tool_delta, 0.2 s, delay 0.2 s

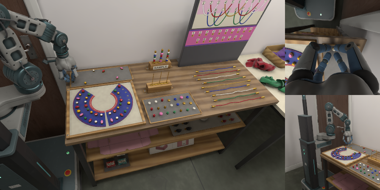R -380 741 779, 0 100 -1, 45 1 89, 19, tips 0 -19 157, 19 0 158, 0 19 157, -19 0 157. Base. Camera 787, 5 74 67, 100 -7 0

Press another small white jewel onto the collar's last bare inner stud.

R508502506499501503499t500501500i500500500m500499500r500500500 B500500500
